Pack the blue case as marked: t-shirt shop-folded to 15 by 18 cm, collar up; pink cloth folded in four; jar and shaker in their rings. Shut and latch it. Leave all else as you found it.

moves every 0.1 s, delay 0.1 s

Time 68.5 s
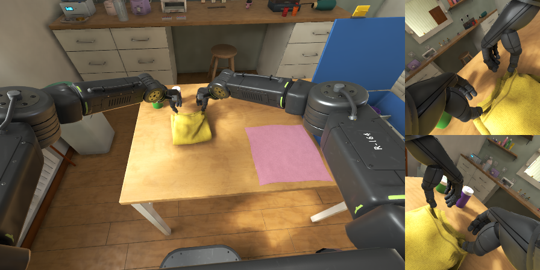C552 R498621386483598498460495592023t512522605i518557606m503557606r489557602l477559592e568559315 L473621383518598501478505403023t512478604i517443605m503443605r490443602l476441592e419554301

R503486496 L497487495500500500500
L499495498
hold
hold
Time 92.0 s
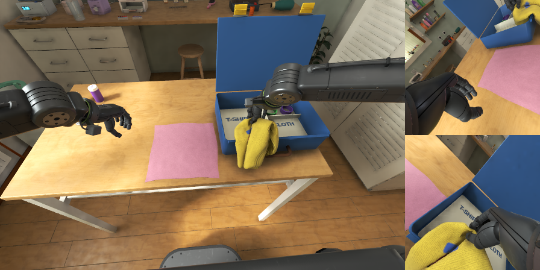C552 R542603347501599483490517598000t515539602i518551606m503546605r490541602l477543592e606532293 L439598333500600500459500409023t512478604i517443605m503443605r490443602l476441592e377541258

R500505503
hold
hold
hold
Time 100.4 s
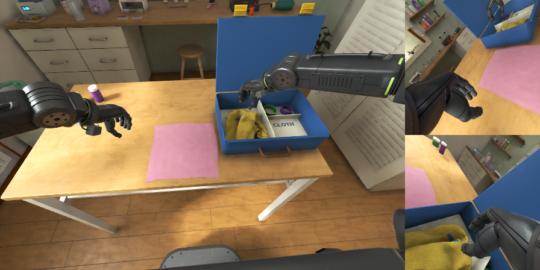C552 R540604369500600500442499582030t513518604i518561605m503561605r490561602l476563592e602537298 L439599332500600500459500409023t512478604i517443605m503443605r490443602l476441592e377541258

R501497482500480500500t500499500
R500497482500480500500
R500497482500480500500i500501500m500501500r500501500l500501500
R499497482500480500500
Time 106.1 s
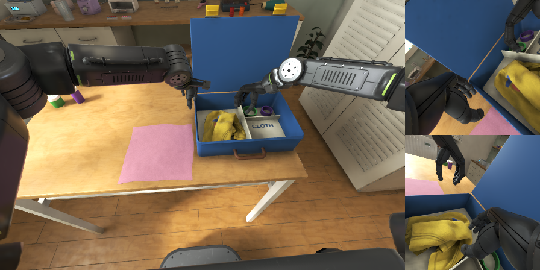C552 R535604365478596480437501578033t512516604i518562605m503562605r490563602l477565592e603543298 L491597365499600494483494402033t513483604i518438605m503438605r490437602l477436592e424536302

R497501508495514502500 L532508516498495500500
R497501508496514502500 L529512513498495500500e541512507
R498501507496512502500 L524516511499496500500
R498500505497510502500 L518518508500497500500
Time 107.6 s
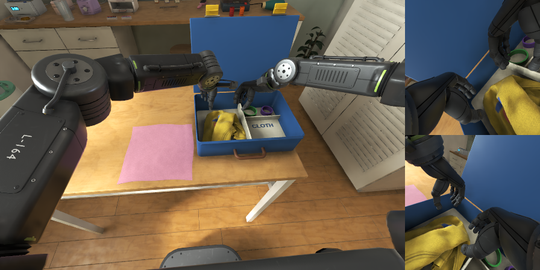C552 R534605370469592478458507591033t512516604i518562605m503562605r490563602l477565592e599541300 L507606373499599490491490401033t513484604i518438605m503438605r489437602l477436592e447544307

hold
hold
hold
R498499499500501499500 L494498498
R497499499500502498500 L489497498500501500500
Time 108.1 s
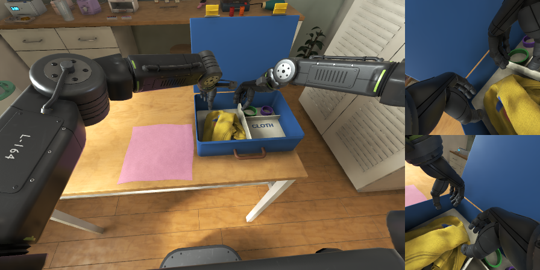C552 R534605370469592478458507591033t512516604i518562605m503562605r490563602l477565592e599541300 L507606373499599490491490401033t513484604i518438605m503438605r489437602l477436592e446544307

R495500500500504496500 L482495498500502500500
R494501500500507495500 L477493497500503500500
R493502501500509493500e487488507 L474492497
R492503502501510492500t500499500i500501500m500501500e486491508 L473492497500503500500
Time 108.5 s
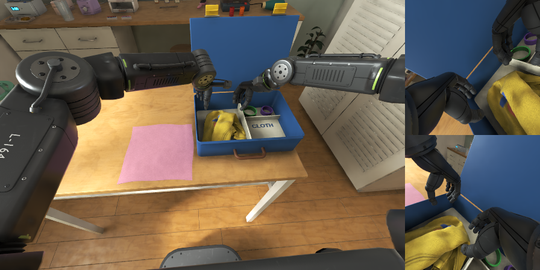C552 R533605370471593479462509592033t512516604i518562605m503562605r490563602l477565592e597538301 L502605372499599490489490401033t513484604i518438605m503438605r489437602l477436592e441543307

R492505502500511491500e485494509 L473492497500503500500
R492506502500512491500e485497509 L473492497500503500500
R492507502500512491500e485499509 L477493497
R492508502501512491500e485504510 L481494497500502500500
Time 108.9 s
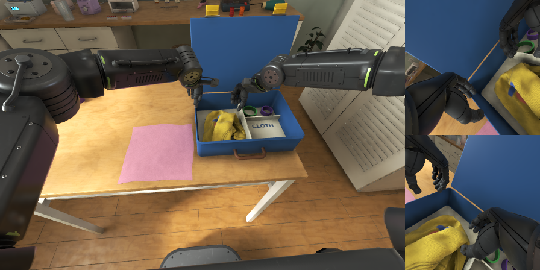C552 R531607372477596482475512596035t512516604i518563605m503563605r490563602l477565592e593535304 L493603372498599490486490402033t513484604i518438605m503438605r489437602l477436592e433541306

R493509502501512491500e486508510
R494509501500512491500e486510510
R495510501500512490500 L498499499
R496511500500511491500
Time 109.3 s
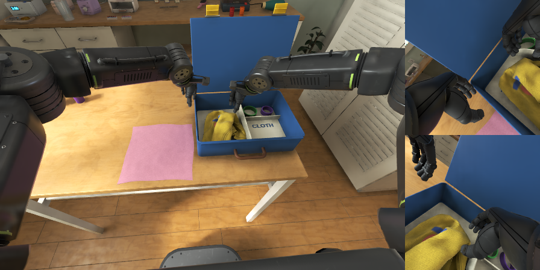C552 R529610373485598485490513599035t512516604i518563605m503563605r490563602l477565592e589537307 L489601371498600490484490402033t513484604i518438605m503438605r489437602l477436592e429540304

R497512500500508493500
R497513500500505496500
R498514500
R498516500
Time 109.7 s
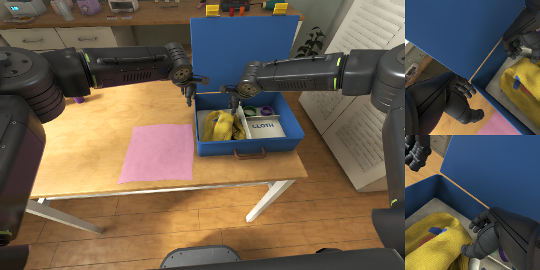C552 R528615373492599486501514599035t512516604i518563605m503563605r490563602l477565592e584538309 L489601371498599490484490402033t513484604i518438605m503438605r489437602l477436592e428540304

R499518499
R499520499
R499519499
R499517499
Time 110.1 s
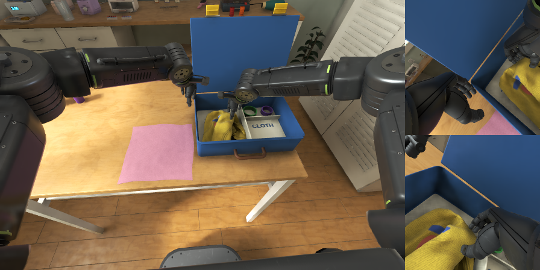C552 R528621373492599486502514599035t512516604i518563605m503563605r490563602l477565592e582542310 L489601371498599490484490402033t513484604i518438605m503438605r489437602l477436592e428540304

R499512499
R500509499
hold
hold
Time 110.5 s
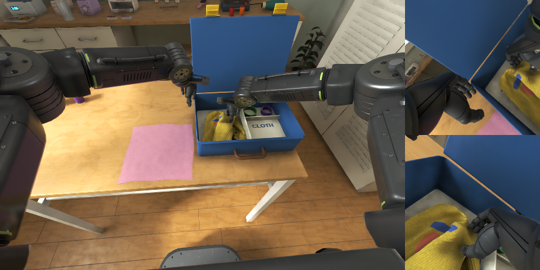C552 R528626373492599486502514599035t512516604i518563605m503563605r490563602l477565592e581545311 L489601371498599490484490402033t513484604i518438605m503438605r489437602l477436592e428540304

hold
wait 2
R499502499
R499504499t500501500m500499500r500498500l500498500
R499504498t501508499i500495499m500497499r500494500l500494500
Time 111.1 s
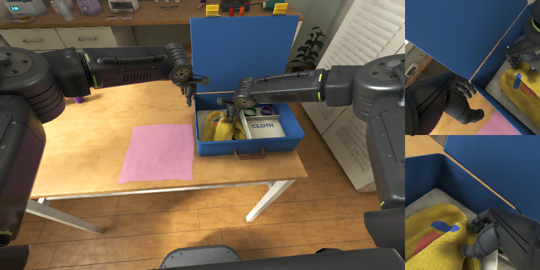C552 R528627374492599486502514599035t512516604i518563605m503563605r490563602l477565592e581545311 L489601371498599490484490402033t513484604i518438605m503438605r489437602l477436592e428540304

Rt501517497i500491499m500495499
R500501497t502522494i500488498m501494499r500495500l500496500
R500500496t502519494i500490498m501494499r500496500l500496500
Rt501512496i499492498m500494499r500495500l500495500
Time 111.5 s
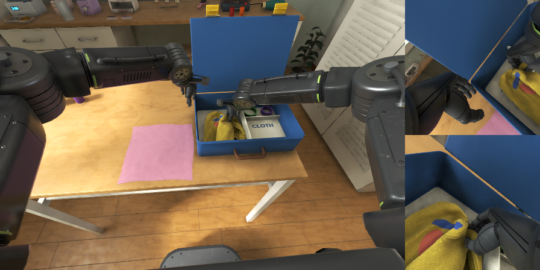C552 R528628373492599486502514599010t514533601i518554604m504557604r490557602l476559592e581546311 L489601371498599490484490402033t513484604i518438605m503438605r489437602l477436592e428540304

R500499497i499494498m500495499r500495500l500495500
R500499497t500504499r500495500l501496500
Rt500506498i500493498m500496499l501497500
R499500497t500507498r500497500
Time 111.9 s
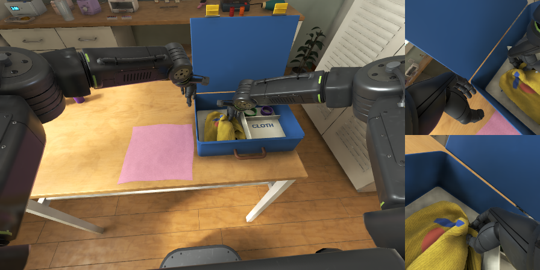C552 R528628372492599486502514599004t514536600i517552604m504553604r489552602l477553592e582546311 L489601371498599490484490402033t513484604i518438605m503438605r489437602l477436592e428540304

R499500497t500508497i500492498l500498500
R499500496t501509497i500491498m500496500r500498500
Rt501510496m500496499l500498500
Ri500490497m500495499r500498500
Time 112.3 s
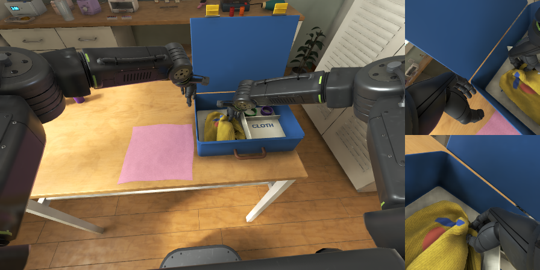C552 R528628372492599486502514599003t514536601i517552605m503552604r489550603l477551592e582546311 L489601371498599490484490402033t513484604i518438605m503438605r489437602l477436592e428540304

Rt501511495i500489496m500495498r500497500l500498500
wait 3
R500498499500498500500t500512495 L502499499
R500497499501496501500l500499500 L504499499499499500500
R500494500501493503500m501495498 L509500500
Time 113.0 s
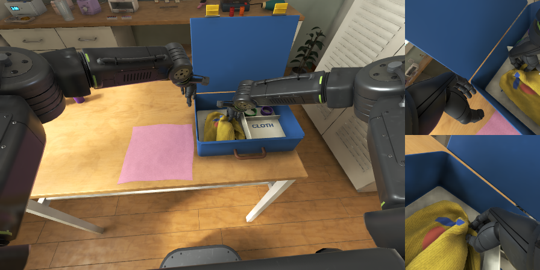C552 R528627372492599486502514599002t515536601i518551605m503551604r489548603l477549592e582545311 L489601371498599490484490402033t513484604i518438605m503438605r489437602l477436592e429540304

R501491501501491505500i499488496 L513500501499498500500
R502489502502488506500 L516500501499497500500e520500504
R502489503502487506500r500499499 L518500502499496500500
R502490503502487506500r500498499 L518500502499496500500
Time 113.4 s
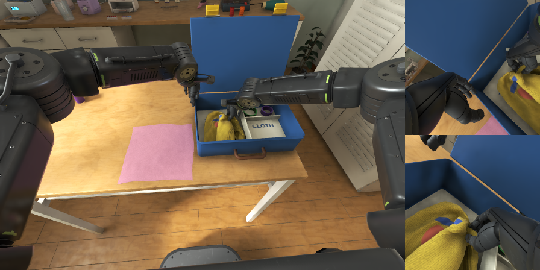C552 R528625372489598486492513599002t515536601i518551605m504550604r489547603l477548592e585545309 L493601372498599488486488402033t513484604i518438605m503438605r489437602l477436592e433540305

R502492503501487507500m500495499 L518501501499496500500
R503494502500487507500t500513495 L516501501500496500500
R503494503499488508500l500499500 L514501501500496500500
R504494503499488508500i500487496m500495498 L512502501499497500500
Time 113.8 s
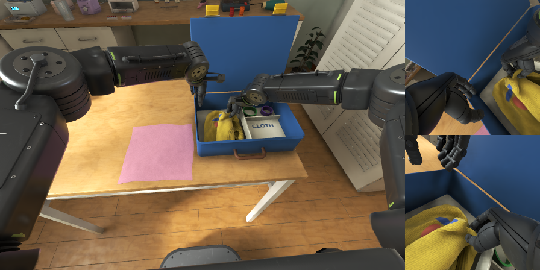C552 R528623373484598485475511596002t515536602i517551605m504550605r489546602l477548592e589546308 L499602373499599487491487401033t513484604i518438605m503438605r489437602l477436592e440541307

R504494504499488509500t500513494m500494498r500499500 L511503501499497500500
R505496504499488509500t500514494l500499500 L509505501499498500500
R505497504499488508500i499486495r500498500 L509508501499498500500
R504498502500490506500t499515493m500494497l500499500 L507511501499498500500
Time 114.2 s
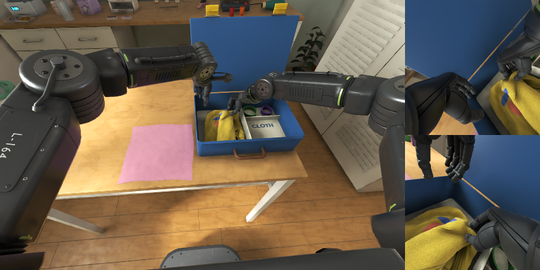C552 R529621375477595481461509592001t516536602i518551606m503549605r489545602l477547592e592551306 L503603374499599486494486401033t513484604i518438605m503438605r489437602l477436592e445543307

R502498501500493505500l500499500 L507513500
L506516500499499500500
L505518500499499500500e511521501
L503518500e509521500
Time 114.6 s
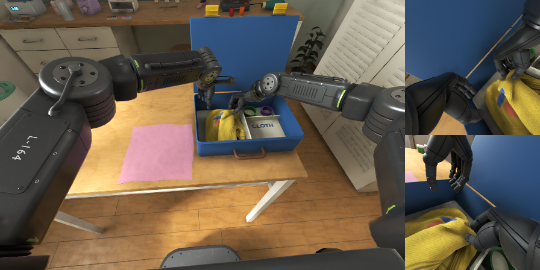C552 R531621376473594478452507588001t516536602i518551606m503548605r489544602l477545592e593556305 L505607374499599484496484401033t513484604i518438605m503438605r489437602l477436592e449546307

L502518499499499500500e507521499
L501514499e506517499
L500510499500499500500e504515499
Le502510499
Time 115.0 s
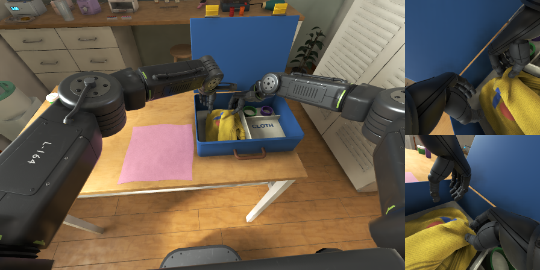C552 R531621376473594478452507588001t516536602i518551606m503548605r489544602l477545592e593556305 L507614375499598483497483402033t513484604i518438605m503438605r489437602l477436592e451552307

hold
hold
hold
L499501500
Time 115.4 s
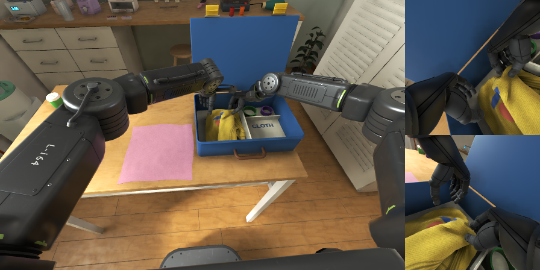C552 R531621376473594478452507588001t516536602i518551606m503548605r489544602l477545592e593556305 L507615375499599483498483402033t513484604i518438605m503438605r489437602l477436592e451554307

L499504502501500500500
L499508503502500500500e505512499
L499511504e506515498
L499513503502500499500e504516498
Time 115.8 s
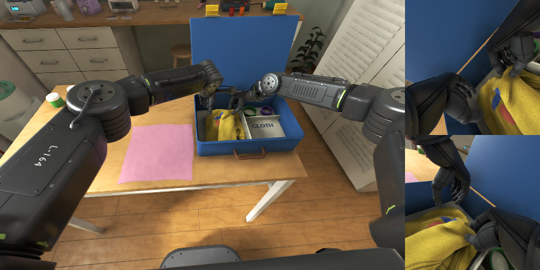C552 R531621376473594478452507588001t516536602i518551606m503548605r489544602l477545592e593556305 L507617376499599484498484401033t513484604i518438605m503438605r489437602l477436592e452556307

L500514502502500499500e504515497
L499514500e504515498
L499515499e506515498
L499515498501500500500e504516497
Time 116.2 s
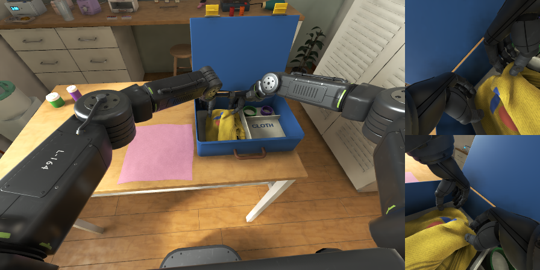C552 R531620376473594478452507588001t516536602i518551606m503548605r489544602l477545592e593556305 L507622377500599485498485401033t513484604i518438605m503438605r489437602l477436592e453560307

L499515498e505515497
L499513498e505514497
L499509499e505511497
L499506499
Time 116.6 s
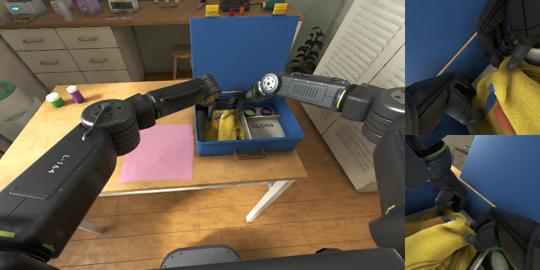C552 R531621376473594478452507588001t516536602i518551606m503548605r489544602l477545592e593556305 L507627377500599486498486401033t513484604i518438605m503438605r489437602l477436592e454565306

hold
hold
hold
L499501498
Lr500502500l500502500
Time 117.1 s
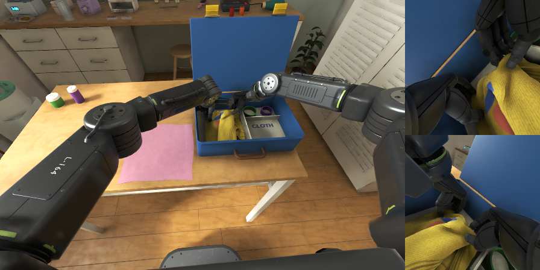C552 R531621376473594478452507588001t516536602i518551606m503548605r489544602l477545592e593556305 L507628377500599486498486401033t513484604i518438605m503438605r489437602l477436592e454567305

L499502498t500492499i500504500m501502500r500506500l500506500
L499501497t501485497i500508499m501504499
Lt502478493i500511497m500507498r500504500l500504500
L499500497t502481494i500510497m500507498r500504500l500503500
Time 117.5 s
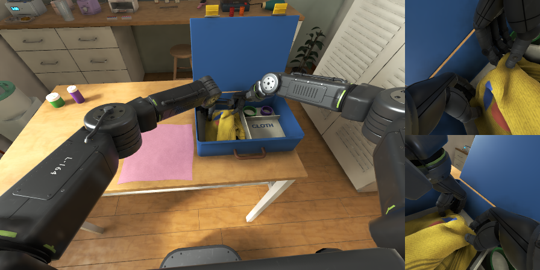C552 R531621376473594478452507588001t516536602i518551606m503548605r489544602l477545592e593556305 L507628377500599486498486401020t513475603i518443605m504441605r490442602l477441592e454567306

L499500497t501487496i500508498m500506499r500504500l500504500
hold
L499499496t501492498i499508499m500504500r500503500l500504500
Lm500504499r500503500
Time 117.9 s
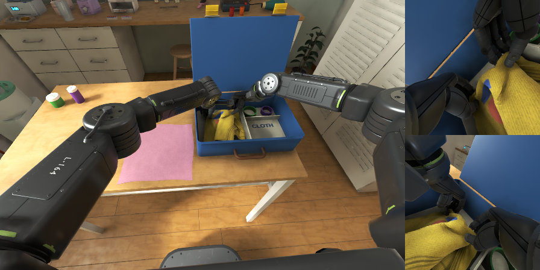C552 R531621376473594478452507588001t516536602i518551606m503548605r489544602l477545592e593556305 L507628376500599486498486401006t514465600i518447604m503446604r490447602l477445592e454567305

L499500496t501491497i499509498m500505499r500503500l500503500
Lt501490496i500509497m500505499r500503500l500503500
L499500496t501489496i500510497m500506499r500503500
Ll500502500
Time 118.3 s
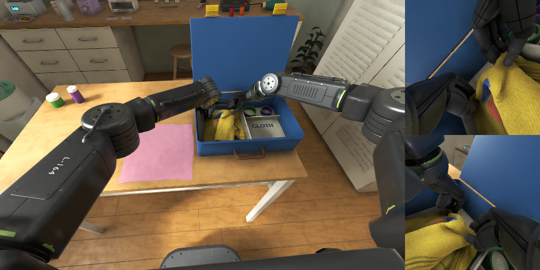C552 R531621376473594478452507588001t516536602i518551606m503548605r489544602l477545592e593556305 L507628376500599486498486401004t514464601i517448605m503447605r490450602l477449592e453567306

L499500497t501488495i500511497r500502500
Lm501506498l500502500
Lr500502500
Lt501487495i499511496m500507498
hold
Li499512496m500507497r500501500l500501500
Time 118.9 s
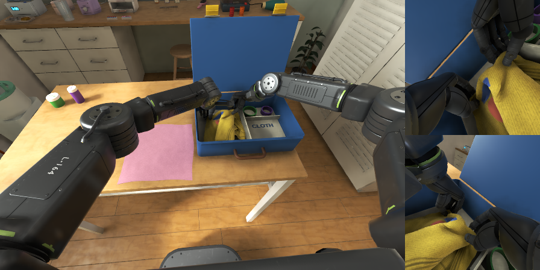C552 R531621376473594478452507588001t516536602i518551606m503548605r489544602l477545592e593556305 L507628375500599486498486401003t514464602i518449605m503448605r490454602l476452592e452567306

Lt501486494m501507497r500501500l500502500
hold
Li499513496
L499500498
R499499500 L498499498r500501500
L498496498t501485493m500508497
L498493497501501500500
R499498498 L498488497
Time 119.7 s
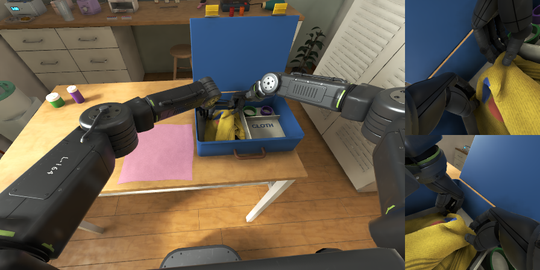C552 R531621376473594478452507588001t516536602i518551606m503548605r489544602l477545592e593556305 L507628375500599486498486401003t514464602i517449606m503449605r490455602l476454592e452567306

R500498497 L497484496502501500500i500513495l501501500
R500496496 L497481495502501500500r500501500
R500494496501500499500 L497479494503502500500t501484493i499513495
R499490496501501498500 L497478493503502500500
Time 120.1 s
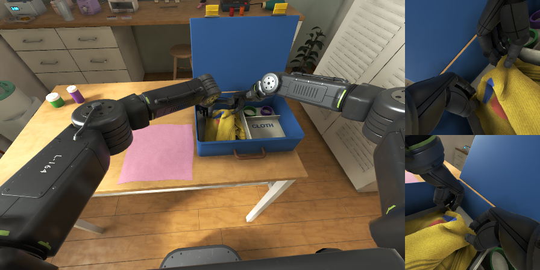C552 R531620376473594478452507588001t516536602i518551606m503548605r489544602l477545592e593556305 L506624374499599488497488401002t515465602i519450606m503450605r490456602l477454592e449565306

R499485495501501498500 L498477492502502499500
R499480493501502498500 L497477492502502499500m501507497
R499478491501502498500 L497477491501502498500
R499478490502502498500e505481496 L497478490501502498500
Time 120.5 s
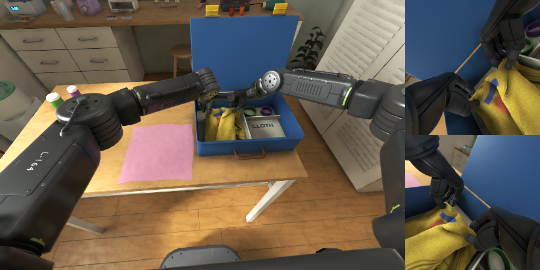C552 R531616375474594479454507588001t516536602i518551606m503548605r489544602l477545592e595553304 L506616372500600491494491401002t515464603i517449606m503450605r490457602l477455592e444562307

R499478489 L497479489501502498500m500507497
R499479488501501498500 L497479488501502498500
R499479487501501498500 L498480487500502498500
R499479486501501498500 L498479487500502498500e487489499
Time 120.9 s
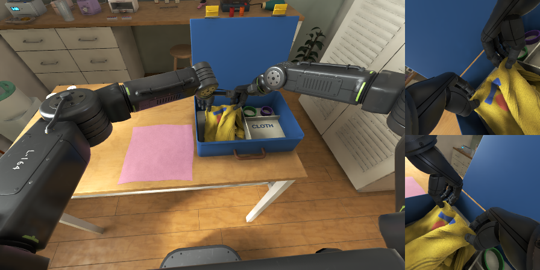C552 R531610372476595482455506589001t516536602i518551606m503548605r489544602l477545592e597547302 L505610369502600493492493401002t515464603i517449606m503450605r490457602l477455592e439559307

R499479486501502498500 L498479486500502498500
R499479486501502498500 L498479486501502498500e488487499
R499479486501502498500 L498480486501502498500e489483499
R499479486501501498500 L498480486500502498500e489481499
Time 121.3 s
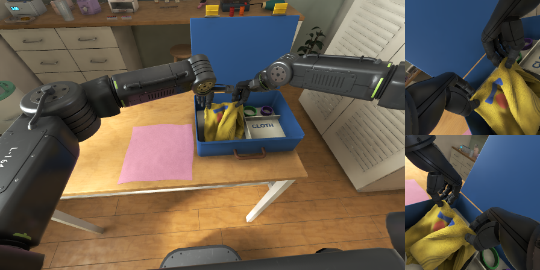C552 R531602367478596484458505590001t516536602i518551606m503548605r489544602l477545592e600542300 L505602365504600494489494401002t515464603i517449606m503450605r490457602l477455592e434555306

R500480486501501498500 L499480486500502498500e490484498
R500480486501502498500 L499479486500501498500e492483498
R500480486501502498500e504488493 L499479487500501498500e493480498
R499479486501502497500 L499480487e493480497
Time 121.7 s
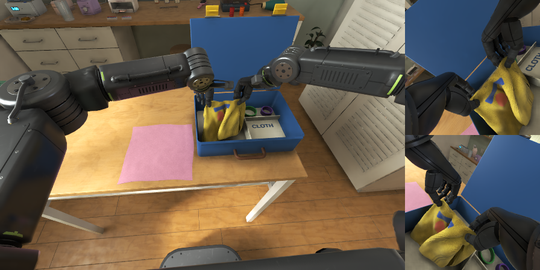C552 R531596363479597486459505591001t516536602i518551606m503548605r489544602l477545592e603538297 L505596361506600494487495401002t515464603i517449606m503450605r490457602l477455592e431549306

R499478487 L499479487499501499500e494482497
R500479487501502497500 L499480487499501499500e495483497
R500480487 L499480487499502499500e494481496
R500481487501502497500 L499480487e496479496
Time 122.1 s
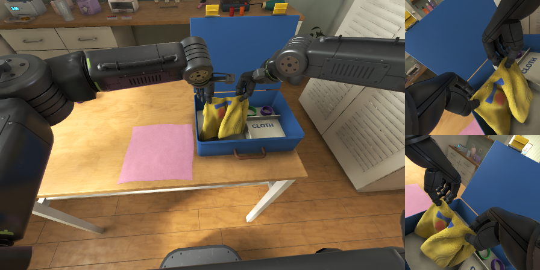C552 R532589359482597487462505592001t516536602i518551606m503548605r489544602l477545592e605533294 L505589357507600494486495401002t515464603i517449606m503450605r490457602l477455592e429542305

R500481487 L500481487500501499500e496483496
R499483488500501498500 L500483489500501499500e497488497
R499486490500501498500 L500486491500501499500
R499489493 L499490493
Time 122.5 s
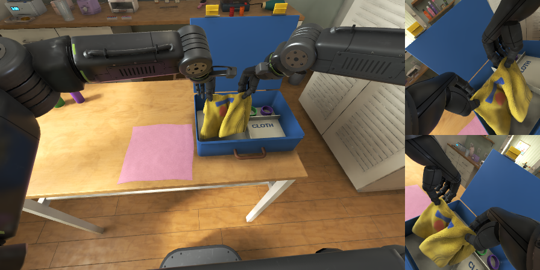C552 R532583355484598488463505593001t516536602i518551606m503548605r489544602l477545592e606530292 L505583353508599494485495401002t515464603i517449606m503450605r490457602l477455592e427536304

R500493495 L499493495e499493498
R499495496 L499495496e500492498
hold
R499498498
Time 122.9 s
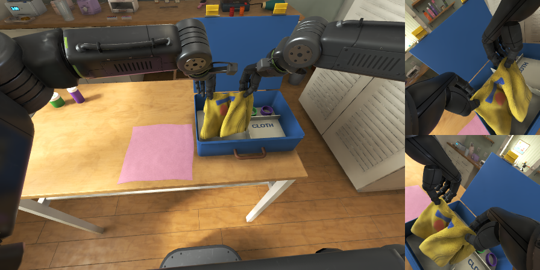C552 R532580354485598489464505593001t516536602i518551606m503548605r489544602l477545592e607529290 L505580352509599494484495401002t515464603i517449606m503450605r490457602l477455592e426533303

hold
hold
hold
hold
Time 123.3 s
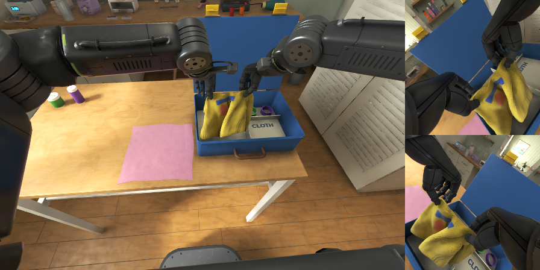C552 R532580354485598489464505593001t516536602i518551606m503548605r489544602l477545592e607529290 L505580351509599493484495401002t515464603i517449606m503450605r490457602l477455592e426533303

hold
hold
hold
hold
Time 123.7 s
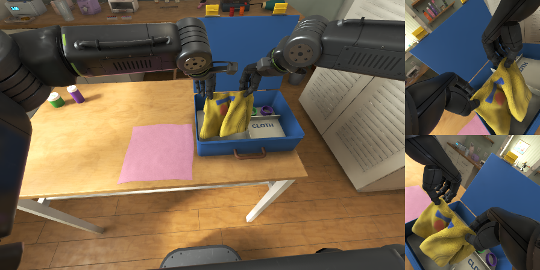C552 R532580354485598489464505593001t516536602i518551606m503548605r489544602l477545592e607529290 L505580351509599493484495401002t515464603i517449606m503450605r490457602l477455592e426533303

hold
hold
hold
hold
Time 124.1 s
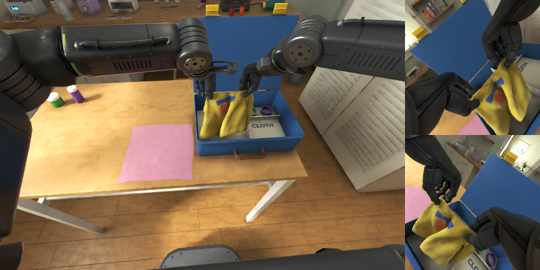C552 R532580354485598489464505593001t516536602i518551606m503548605r489544602l477545592e607529290 L505580351509599493484495401002t515464603i517449606m503450605r490457602l477455592e426533303

hold
hold
hold
hold
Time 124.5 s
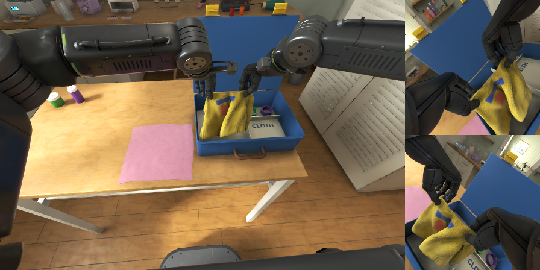C552 R532580354485598489464505593001t516536602i518551606m503548605r489544602l477545592e607529290 L505580351509599493484495401002t515464603i517449606m503450605r490457602l477455592e426533303

hold
R499498498 L499498498500500499500
R499496497 L499496497
R499494496 L499494496500501499500
R499492495 L499492495
R500489494 L499489494
R500487492 L499487492500502499500
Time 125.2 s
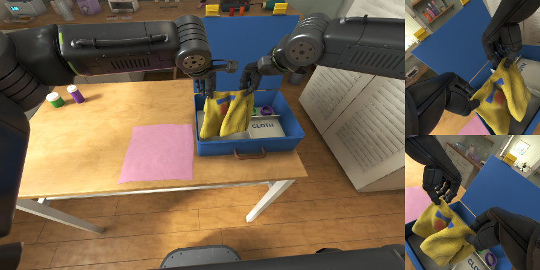C552 R532578353485598489464505593001t516536602i518551606m503548605r489544602l477545592e607529290 L505578351510599493483495402002t515464603i517449606m503450605r490457602l477455592e426532302

R500485490500499500500 L500485490e498487496
R499484488 L500484488499503499500e498481494
R499483486500498499500 L500483486e497481493
R500483484 L499483484499503498500e495487494
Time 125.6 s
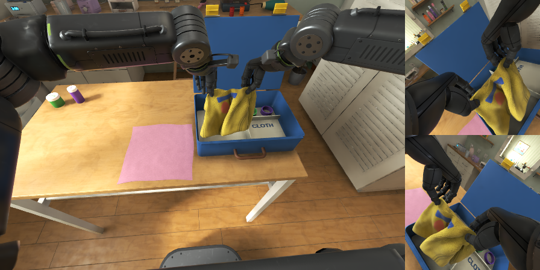C552 R532574350485598489463505593001t516536602i518551606m503548605r489544602l477545592e608528288 L506574348510599493481495402002t515464603i517449606m503450605r490457602l477455592e425528301

R500485481500498500500 L499486481500503498500
R500489479500498500500 L500489479500504498500
R500492476501497500500 L500493475500504499500
R501495473501497500500 L501495473501504499500
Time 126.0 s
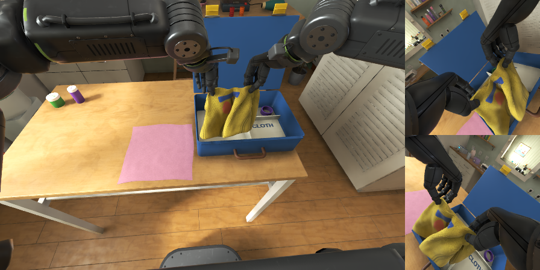C552 R533569345486598489462505592001t516536602i518551606m503548605r489544602l477545592e610527285 L506570342512599492478495403002t515464603i517449606m503451605r490457602l477455592e423524299

R501497470501497501500 L501496470
R502498469501497501500 L501497469502503499500
R502498469501496501500 L501498469501504500500
R501499470501496500500 L501500470501504500500
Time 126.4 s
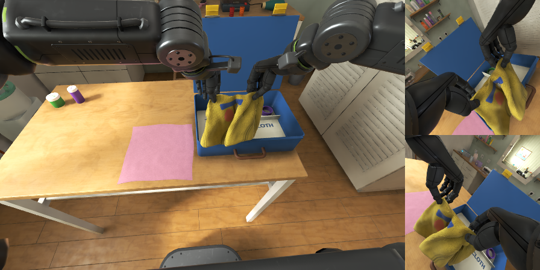C552 R533568336485598490459503591001t516536602i518551606m503548605r489544602l477545592e615528280 L507568333513599493474497403002t515464603i517449606m503451605r490457602l477455592e420523297

R501502473501497500500 L501502473501503500500i500514495e497494496
R500506475501498500500e508505487 L501506475e499490496
R500514477501499501500 L500514477501501499500e501488495
R500520479 L500521479l500501500e502494498
